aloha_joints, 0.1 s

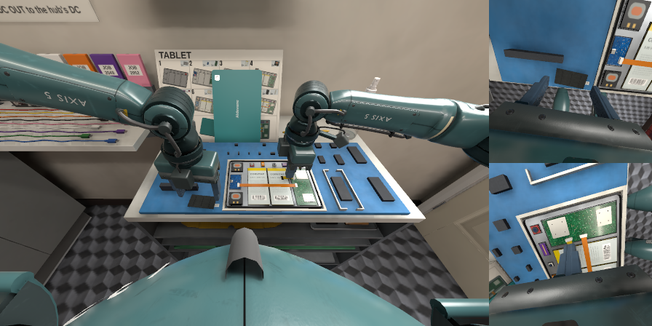R joints 91 39 -89 112 -89 92 -16, 411 -128 39, 0 -1 -100, -100 2 0, 0. L joints 121 34 -116 127 -73 70 77, 332 109 58, 0 0 -100, -11 -99 0, 79. Torso joints 259. Base. Head 0 46. Camera 110 0 388, 70 0 -72, 0 -100 0
[2.109, 0.601, -2.017, 2.218, -1.281, 1.223, 1.352, 0.72, 1.594, 0.676, -1.555, 1.954, -1.550, 1.600, -0.274, 0.00, 0.259, 0.000, 0.000, 0.000, 0.000, 0.799]

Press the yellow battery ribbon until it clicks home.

[2.108, 0.602, -2.017, 2.218, -1.281, 1.223, 1.352, 0.72, 1.594, 0.676, -1.555, 1.954, -1.550, 1.599, -0.275, 0.00, 0.259, 0.000, 0.000, 0.000, 0.001, 0.798]
